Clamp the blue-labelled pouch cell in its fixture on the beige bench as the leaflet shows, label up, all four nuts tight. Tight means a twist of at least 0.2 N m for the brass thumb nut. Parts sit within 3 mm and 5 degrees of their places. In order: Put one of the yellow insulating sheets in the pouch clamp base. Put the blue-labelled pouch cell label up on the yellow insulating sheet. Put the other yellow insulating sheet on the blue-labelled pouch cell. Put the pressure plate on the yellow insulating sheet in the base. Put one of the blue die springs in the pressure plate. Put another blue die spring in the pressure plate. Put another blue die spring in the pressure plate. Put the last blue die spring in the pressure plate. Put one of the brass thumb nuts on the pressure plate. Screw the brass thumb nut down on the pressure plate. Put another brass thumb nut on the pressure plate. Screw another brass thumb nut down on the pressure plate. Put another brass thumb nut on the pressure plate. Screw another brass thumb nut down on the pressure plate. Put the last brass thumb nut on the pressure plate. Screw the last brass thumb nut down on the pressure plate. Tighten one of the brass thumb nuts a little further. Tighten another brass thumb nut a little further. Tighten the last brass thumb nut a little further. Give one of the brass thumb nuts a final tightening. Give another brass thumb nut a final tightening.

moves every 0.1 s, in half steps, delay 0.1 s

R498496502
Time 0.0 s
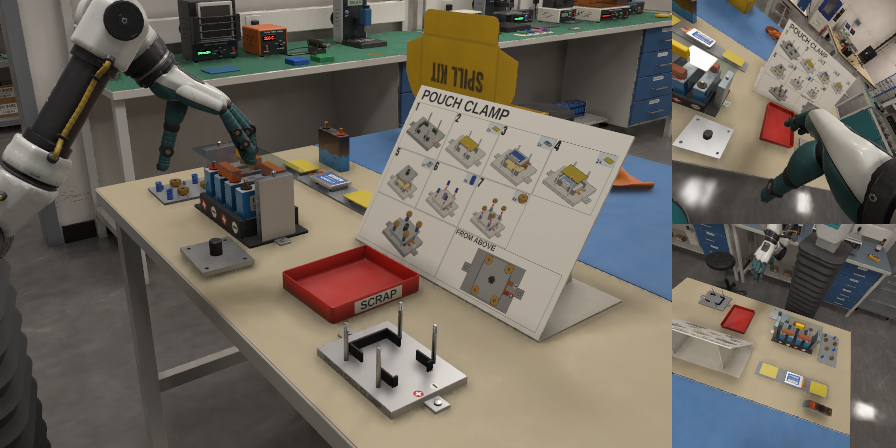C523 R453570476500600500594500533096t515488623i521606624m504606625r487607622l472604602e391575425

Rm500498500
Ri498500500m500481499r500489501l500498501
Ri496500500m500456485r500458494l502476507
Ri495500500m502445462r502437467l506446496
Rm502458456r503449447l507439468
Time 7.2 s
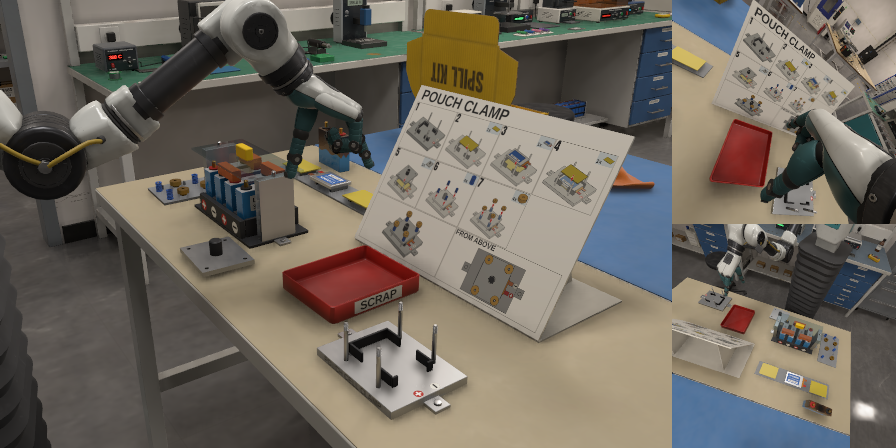C523 R497573475500600500594500533072t515488623i515605624m506544574r490540566l479539560e406561455

hold
R496494502
hold
hold
B502502502
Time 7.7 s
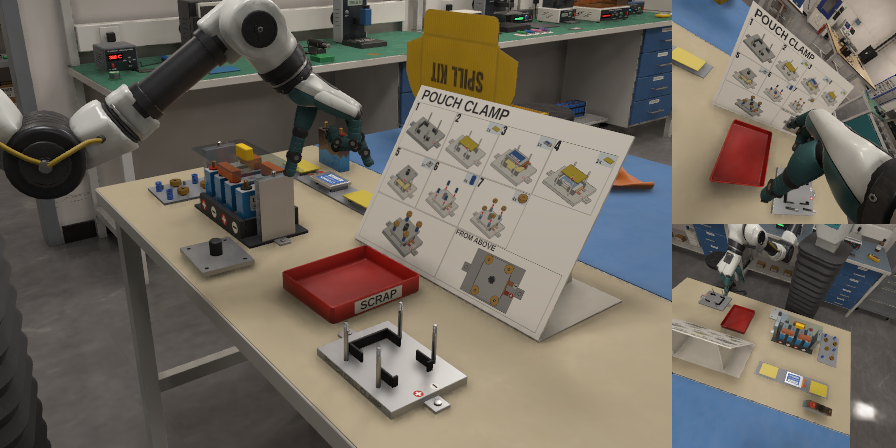C523 R497572475500600500594500533072t515488623i515605624m506544574r490540566l479539560e406561456

B507510509
B514523519
R499496512500500500500 B521535529
B526543536
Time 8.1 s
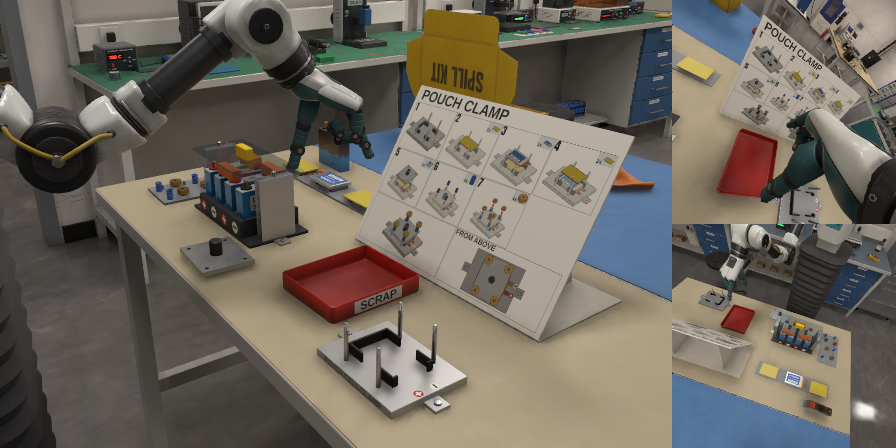C523 R498572492500600501593500538072t515488623i515605624m506544574r490540566l479539560e409561471

B529548540
B530550542
B529547540
B525541535
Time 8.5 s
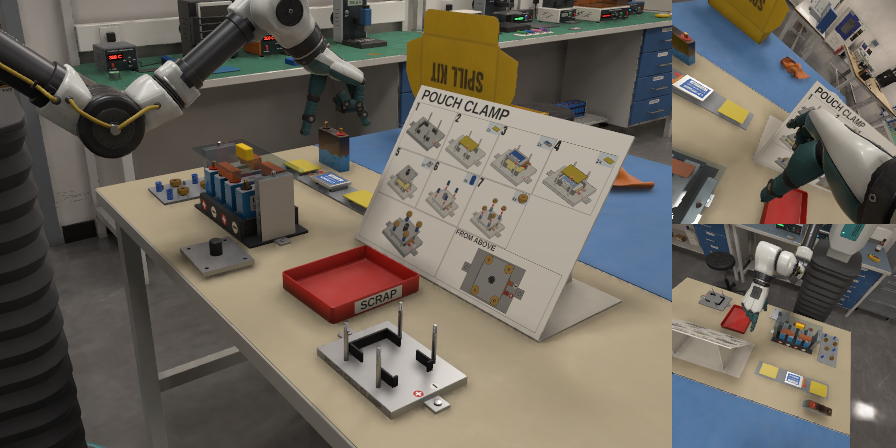C523 R500573540500600500587500549072t515488623i515605624m506544574r490540566l479539560e414561504

B519532528
B513522519
hold
hold
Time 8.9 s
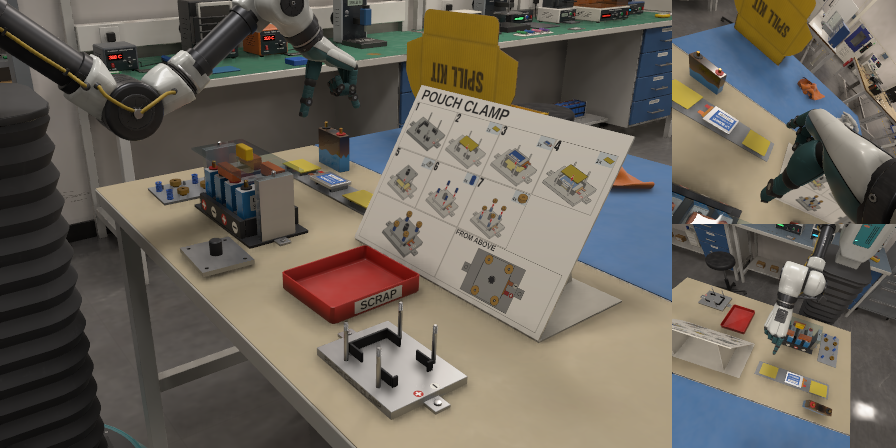C523 R498572561500600499584500554072t515488623i515605624m506544574r490540566l479539560e414561520

hold
hold
hold
hold
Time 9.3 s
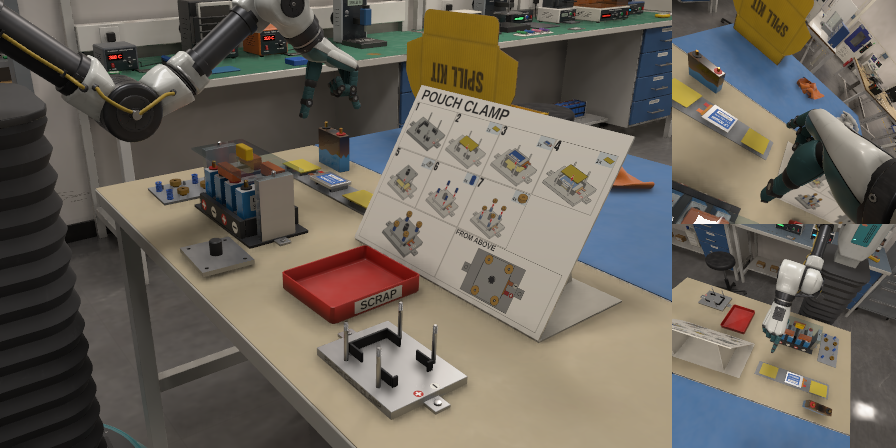C523 R498572558500600500584500554072t515488623i515605624m506544574r490540566l479539560e414561519

hold
hold
hold
hold
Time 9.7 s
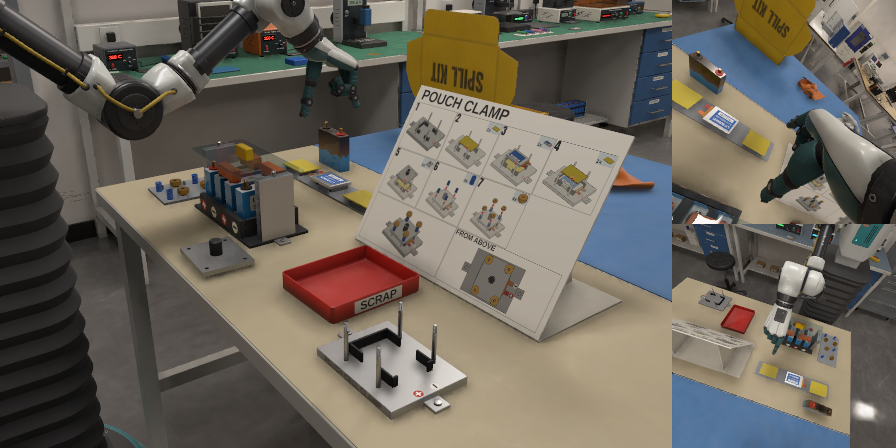C523 R498572559500600500584500554072t515488623i515605624m506544574r490540566l479539560e414561519

hold
R496502502
R496516502e502518500
R496534502e502538500
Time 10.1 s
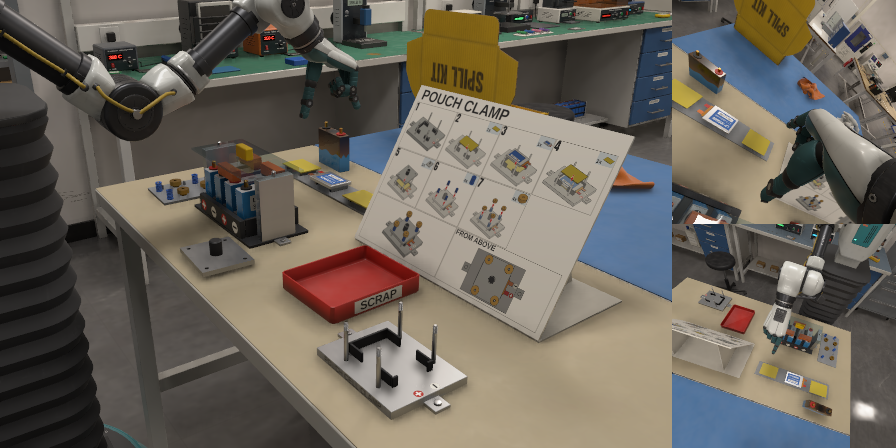C523 R498574559500600500584500554072t515488623i515605624m506544574r490540566l479539560e414562519

R496546500e504550500
R498540500e504548500
R498532500e506542502
R498518500e506532502
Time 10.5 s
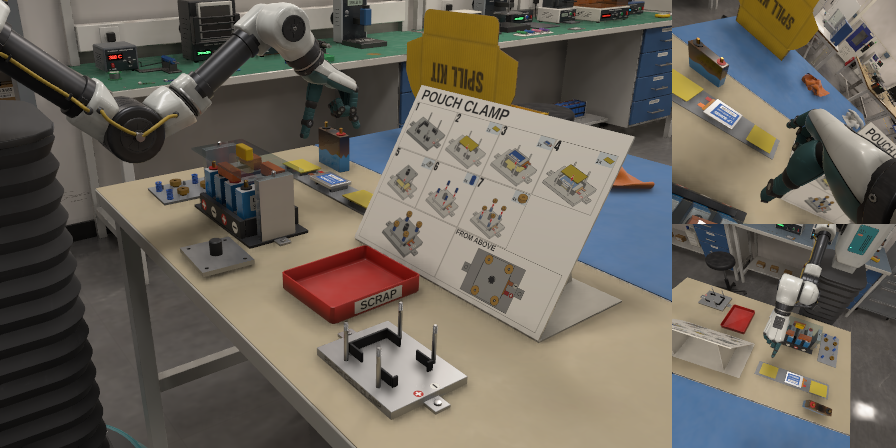C523 R498584559500600500584500554072t515488623i515605624m506544574r490540566l479539560e414573519

Re506514502
hold
R496494500
hold
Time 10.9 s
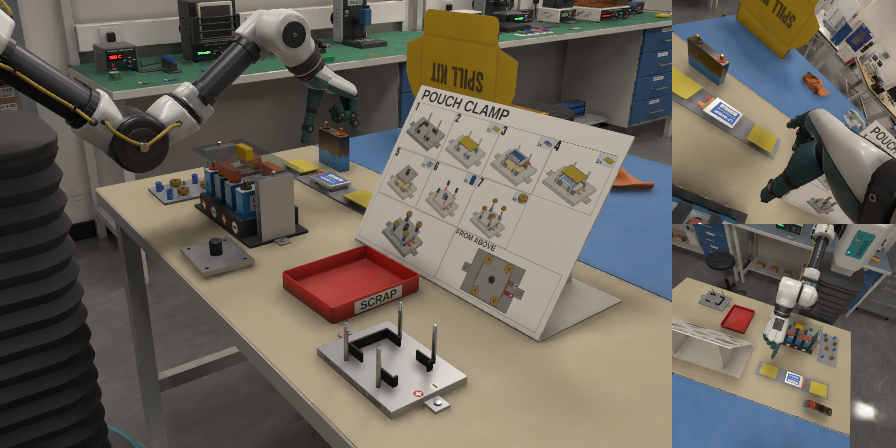C523 R498584559500600500584500554072t515488623i515605624m506544574r490540566l479539560e415575520

hold
R509514507t500509502i500491502
R523532516t500512501i500489501
R540554527t500512501i500487501
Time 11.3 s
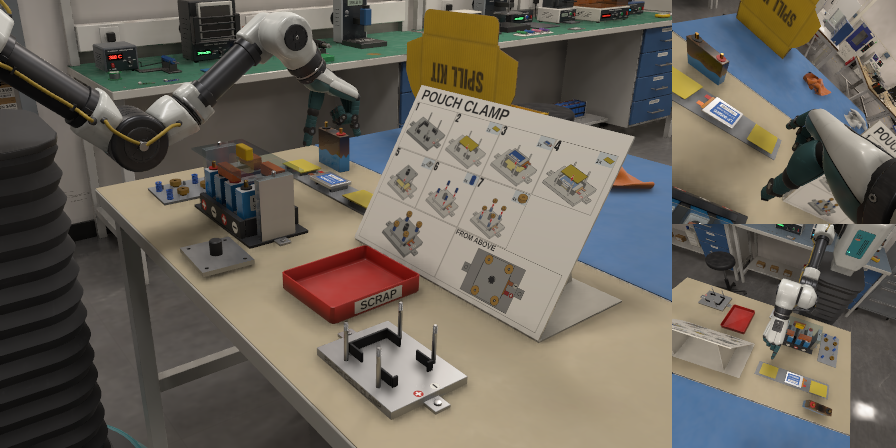C523 R501588561500600500584500554060t515495625i516597626m506544574r490540566l479539560e415574520

R551572536i500495500
R553578536500498498500t500511501i500488501m500500499r500500499l500500499
R549572532t500504500i500496500m501500500r500500499
R534556521t500511500i500489500m500500499
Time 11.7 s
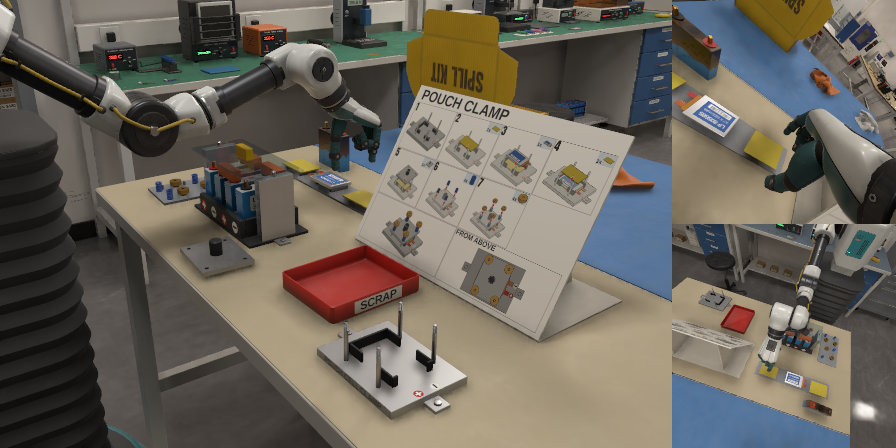C523 R512605568499600499584501555043t515506625i516586626m506544574r490540566l479539559e421566523

R517540513t500499499i500503499m500500501r500500501
R506520505r500500501l500500501
hold
R496498502
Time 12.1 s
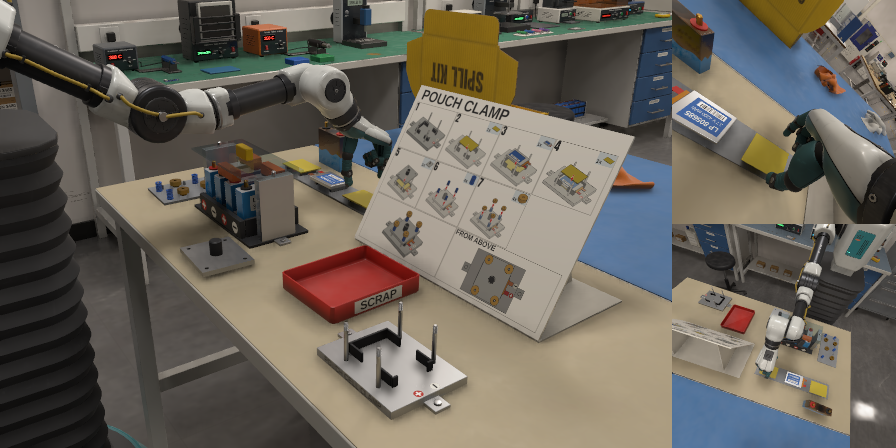C523 R515610570500600500584500555045t515506624i516588625m506544575r490540566l479539560e423563524

hold
hold
hold
R500512500
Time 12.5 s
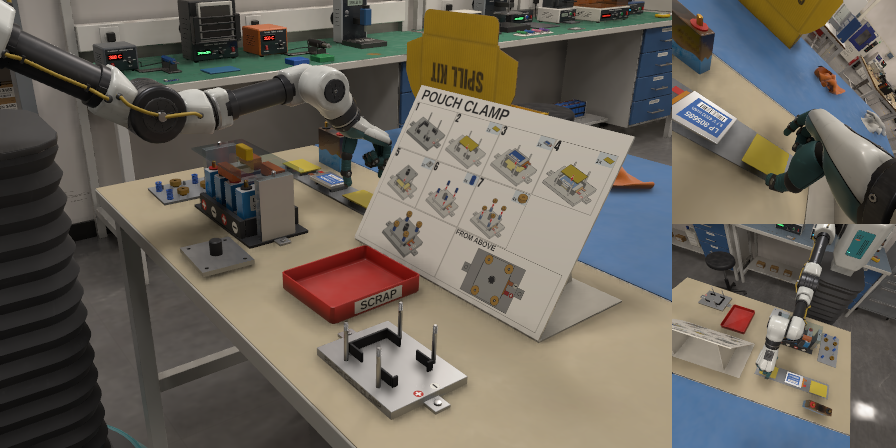C523 R515611570500600500584500555045t515505624i516588625m506544575r490540566l479539560e422564524

R500528500
R500534498
R498532500
R498528500
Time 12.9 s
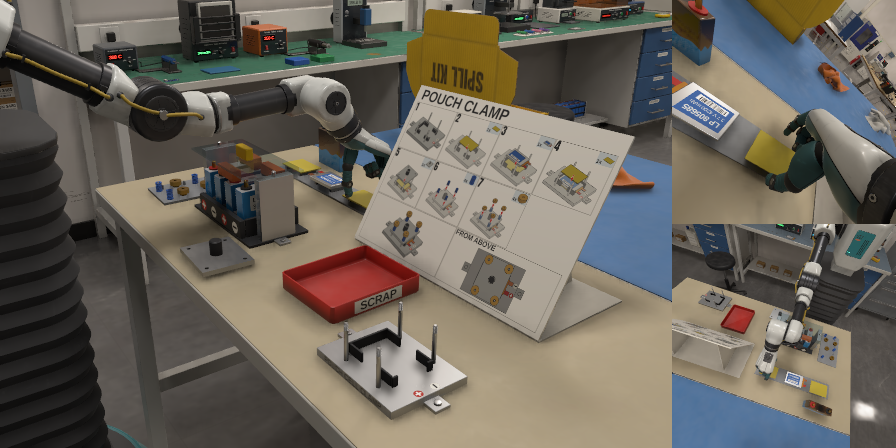C523 R516618570500600500584500555045t515505624i516588625m506544575r490540566l479539560e423563524

R496522500
R496510500
hold
hold
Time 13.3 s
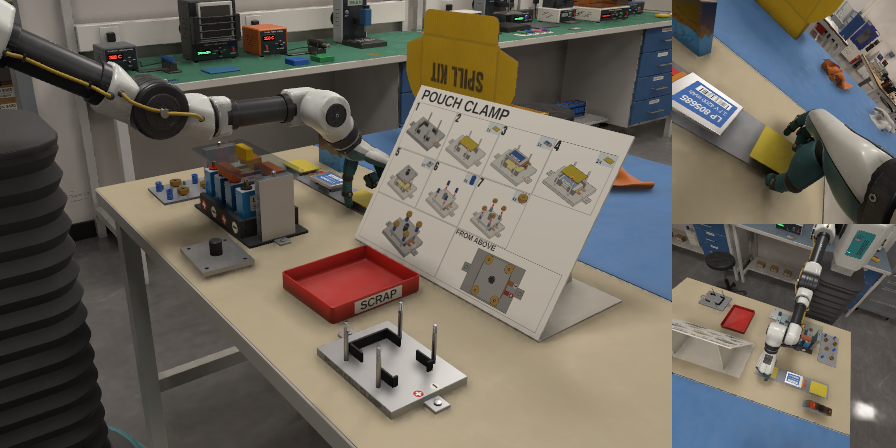C523 R516621570500600500584500555045t515505624i516588625m506544575r490540566l479539560e423562524

Rt500506500i500493500
hold
hold
Rt500505500i500494500
hold
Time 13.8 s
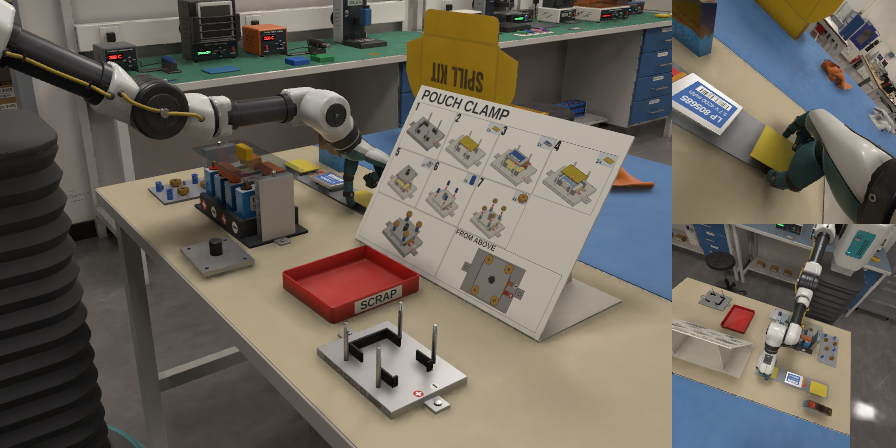C523 R516622570500600500584500555035t515512624i515580625m506544575r490540566l479539560e423562524

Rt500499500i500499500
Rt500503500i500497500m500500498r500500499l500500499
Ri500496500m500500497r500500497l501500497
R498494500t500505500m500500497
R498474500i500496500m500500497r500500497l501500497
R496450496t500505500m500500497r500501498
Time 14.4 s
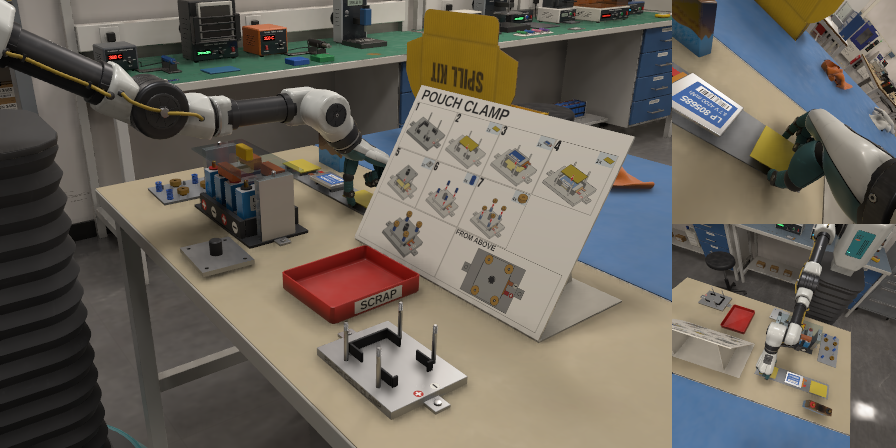C523 R516620570500600500584500555035t515512624i515580625m506544571r490540563l479539557e423562524

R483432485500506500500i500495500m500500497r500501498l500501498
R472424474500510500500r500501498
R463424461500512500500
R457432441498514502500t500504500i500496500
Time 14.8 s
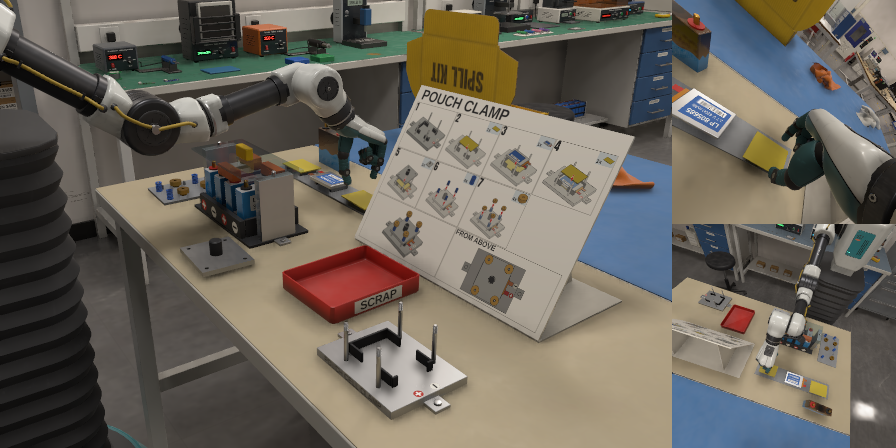C523 R511605565501600500587499550028t515516624i515575625m506544568r490541561l479540555e418571521

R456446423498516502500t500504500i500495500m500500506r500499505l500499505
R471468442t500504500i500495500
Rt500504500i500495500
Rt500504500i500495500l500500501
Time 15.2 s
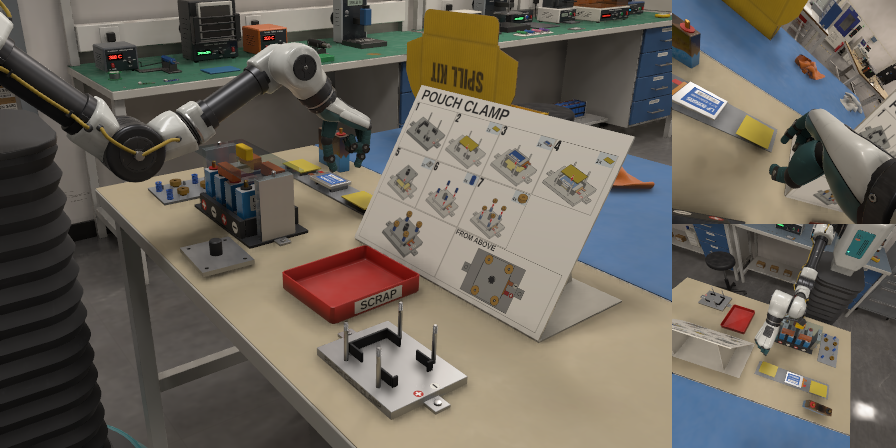C523 R505598553500600500590500543021t515520624i515570625m506544574r490540566l479539560e415577515

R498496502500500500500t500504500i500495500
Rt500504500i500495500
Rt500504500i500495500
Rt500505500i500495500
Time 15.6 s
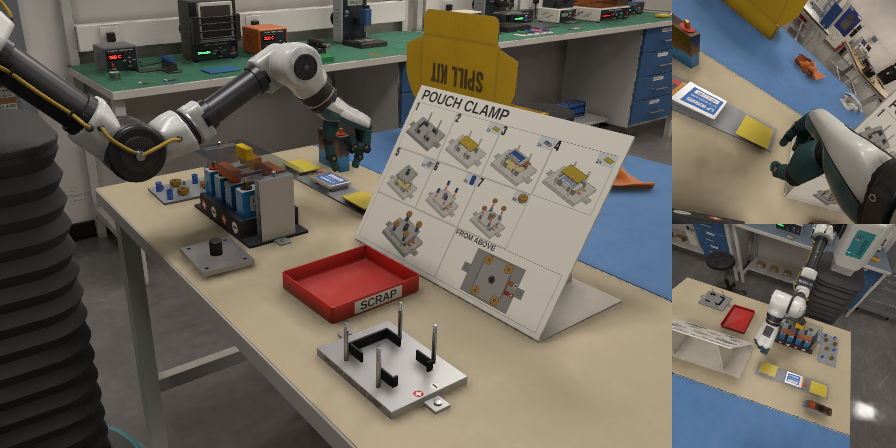C523 R505598554500600500590500543014t515525624i515564626m506544574r490540566l479539560e415577515

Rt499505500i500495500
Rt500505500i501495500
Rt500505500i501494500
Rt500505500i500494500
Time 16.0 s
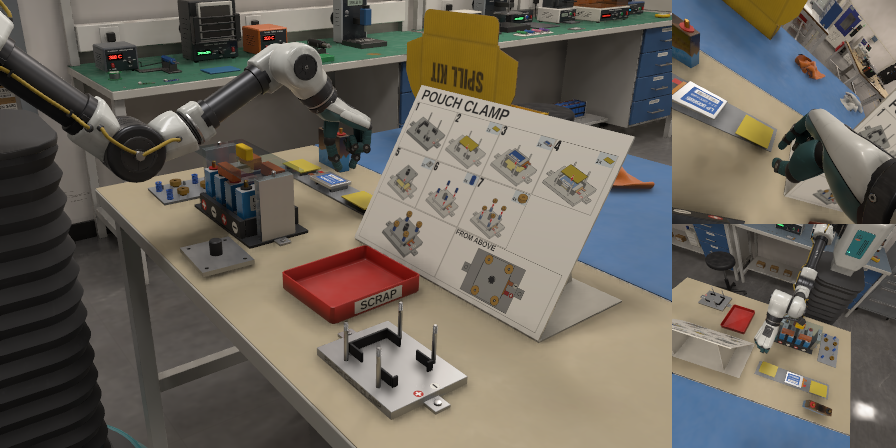C523 R505598554500600500590500543005t515531624i516558626m506544574r490540566l479539560e415577515

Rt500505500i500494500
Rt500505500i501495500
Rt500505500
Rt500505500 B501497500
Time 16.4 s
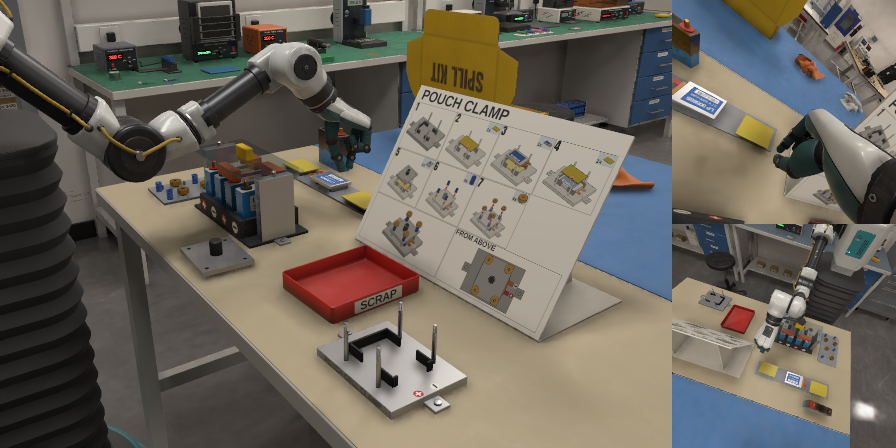C523 R505598554500600500590500543000t515537625i517551626m506544574r490540566l479539560e415577515

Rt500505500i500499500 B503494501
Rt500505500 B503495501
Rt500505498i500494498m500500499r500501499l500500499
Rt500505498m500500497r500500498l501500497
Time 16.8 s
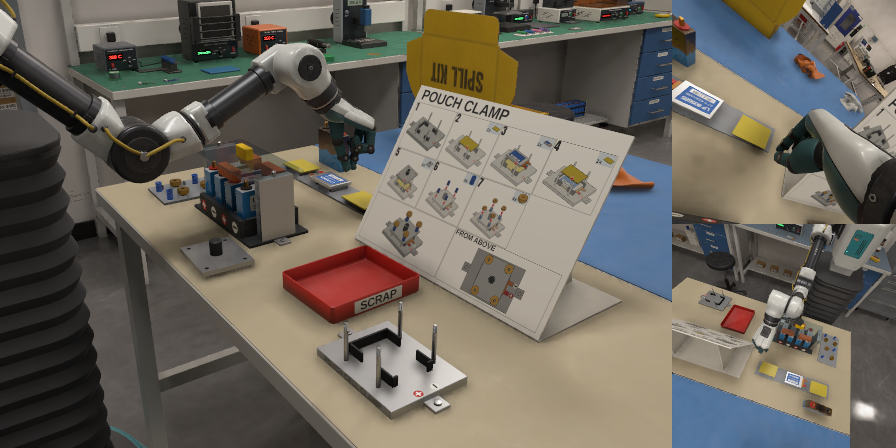C523 R508598552500600500590500543000t515540625i517551626m506544574r490540566l478539560e417577514

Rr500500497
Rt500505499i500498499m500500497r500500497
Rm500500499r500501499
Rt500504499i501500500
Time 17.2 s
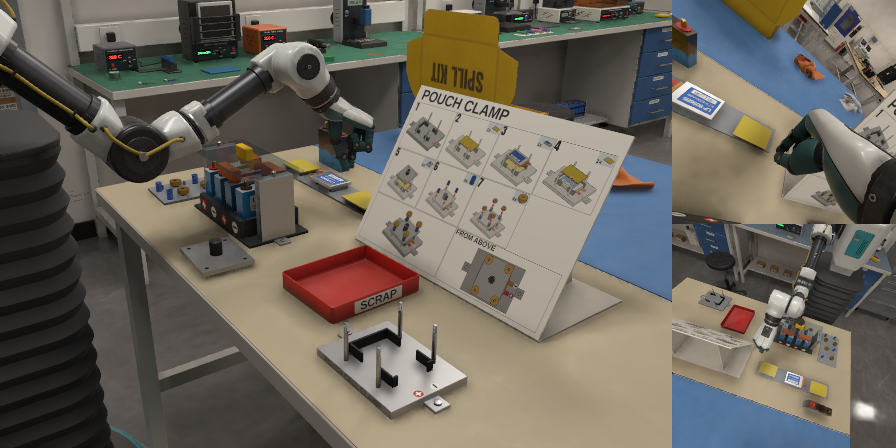C523 R507598553500600500590500543000t515538625i517549625m506544571r491540563l479539557e416577514

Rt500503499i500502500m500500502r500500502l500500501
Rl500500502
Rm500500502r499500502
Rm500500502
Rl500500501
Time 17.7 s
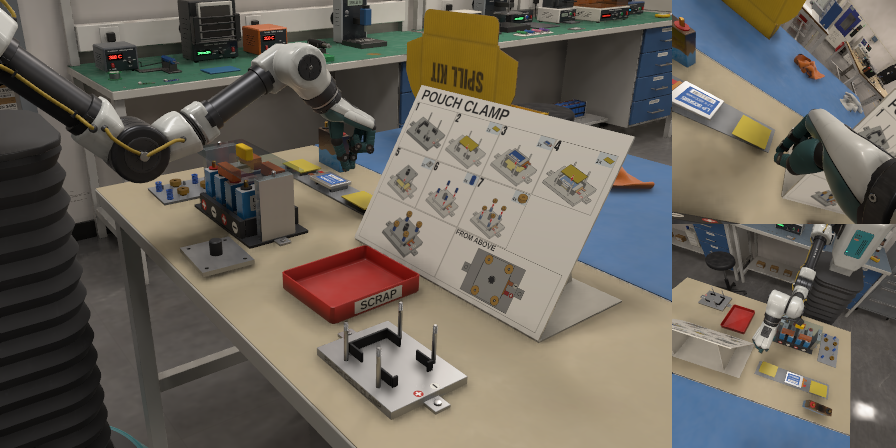C523 R507598553500600500590500543000t515538625i517550625m506544574r490540565l479539559e417577514

hold
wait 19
R500500506
R503504514500498500500t500497500i499508502
R505506518500496500500t500481501i498524503r500500501
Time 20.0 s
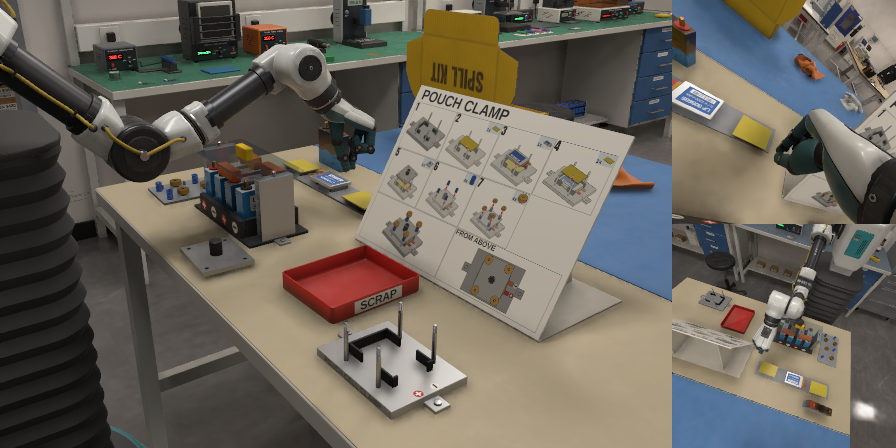C523 R508599554500600500590500544000t514538625i517551625m506544574r490540565l479539559e417577515

R505506518t500468500i498536501
R505508518500498500500t500470499i499533499
R508510519500496498500t500482498
R510512521500496498500
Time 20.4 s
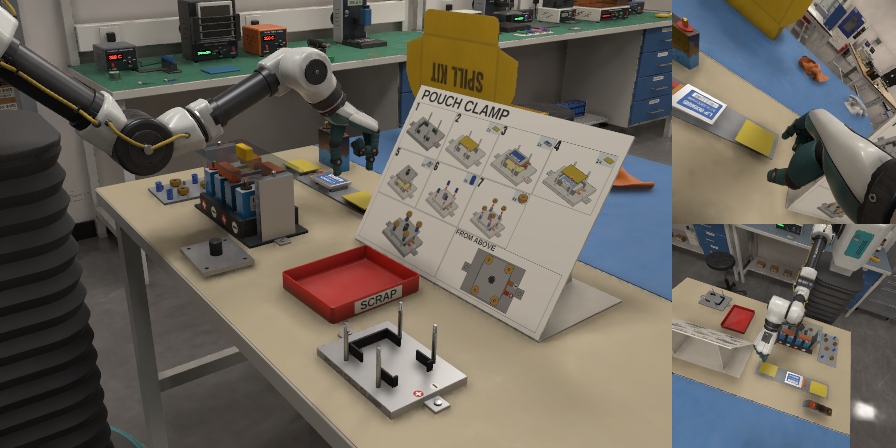C523 R510601558500600500589500546044t514506625i515587626m506544574r490540566l479539560e418574517

R510514525500496500500
R510518529500494500500t501500500i500500499
R510516529
R508514523500496500500
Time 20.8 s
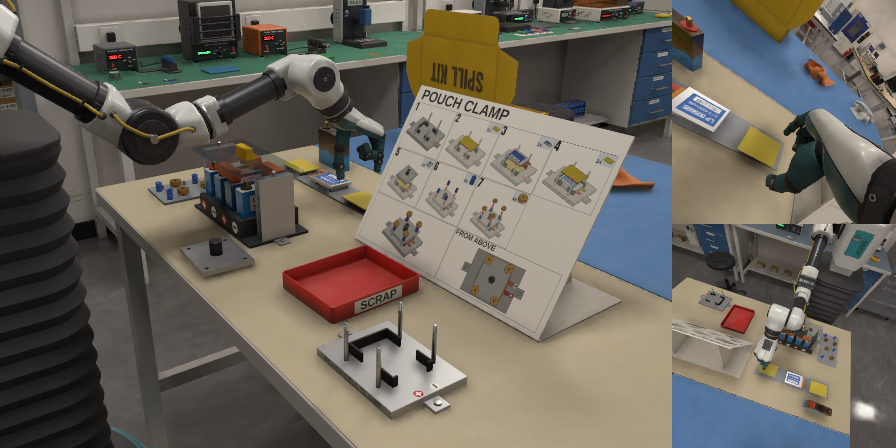C523 R512606564500600500587500549046t515505624i515588625m506544574r490540566l479539560e420570520

R505510518
R503510512500498498500
R503508510502498498500
R503508508
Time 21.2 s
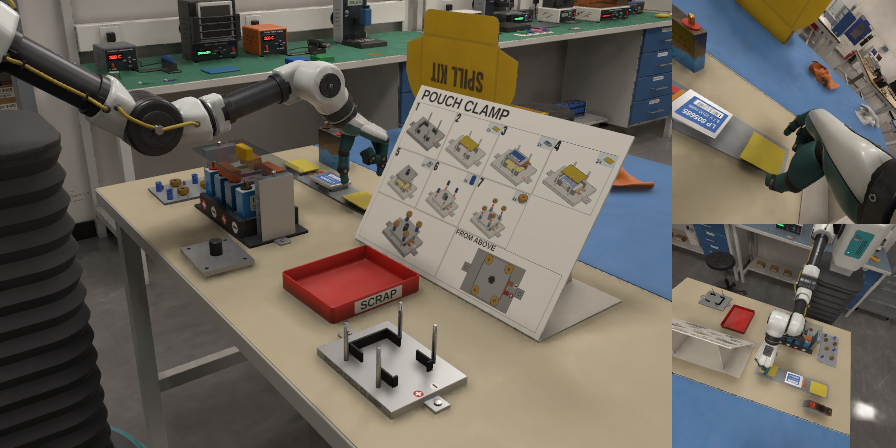C523 R514609567500600500586500551046t515505624i515588625m506544574r490540566l479539560e421568522

R503508508500498500500
hold
hold
R496496500
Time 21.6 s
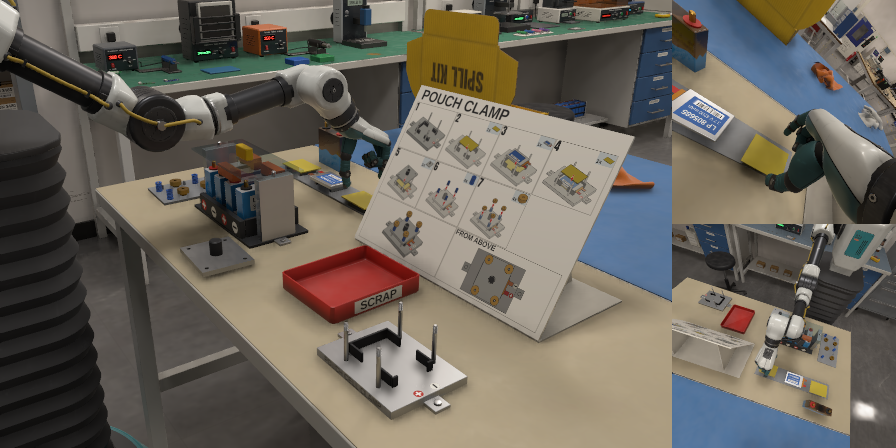C523 R515610568500600500586500552046t515505624i515588625m506544574r490540566l479539560e422567522

hold
R496500500
R498514500
R498528500
R500534500
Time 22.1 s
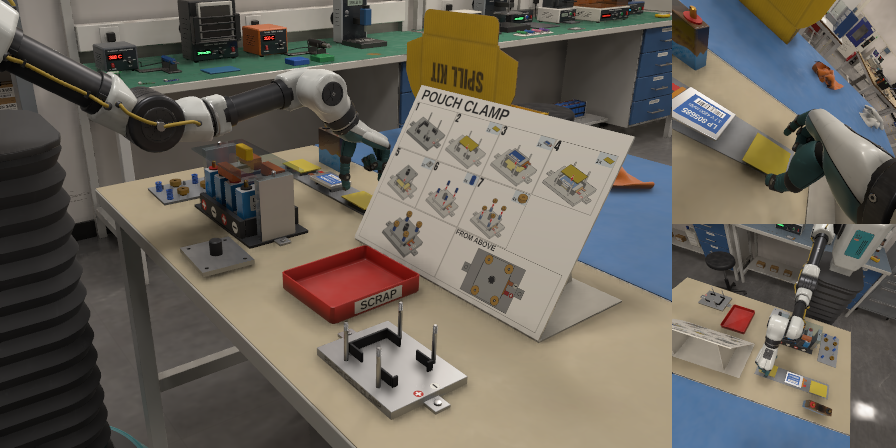C523 R515614568500600500585500552046t515505624i515588625m506544574r490540566l479539560e422567522

R498534500
R498530500
R496524500
R498510500
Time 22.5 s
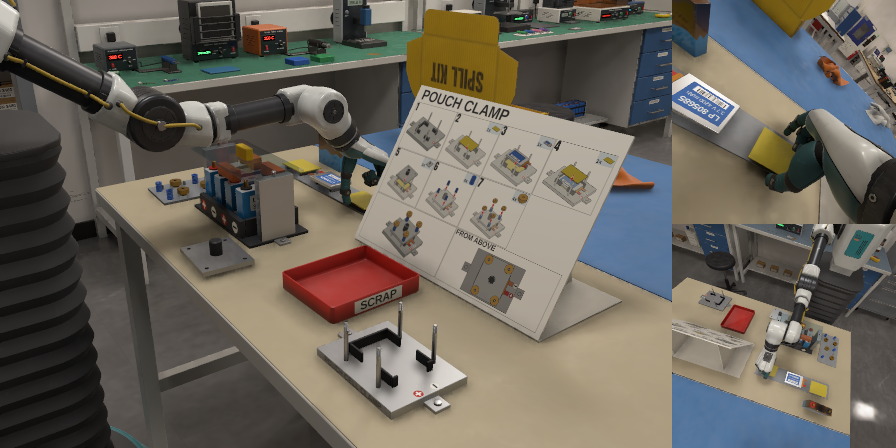C523 R515621568500600500585500552046t515505624i515588625m506544574r490540566l479539560e422567522

hold
hold
R496496500
Rt500505500i500493500
hold
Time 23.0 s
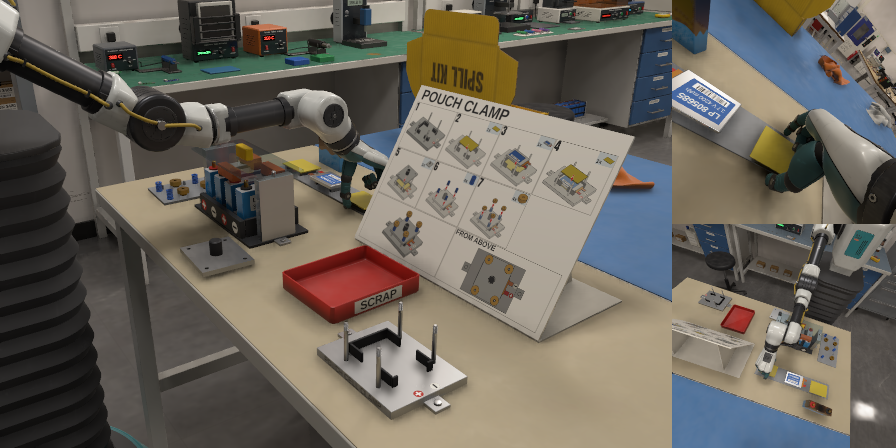C523 R515622568500600500586500552045t515506624i515587625m506544574r490540566l479539560e422567522

Rt500505500i500494500
Rt500504500i500494500
Rt500504500
Rt500504500i500495500
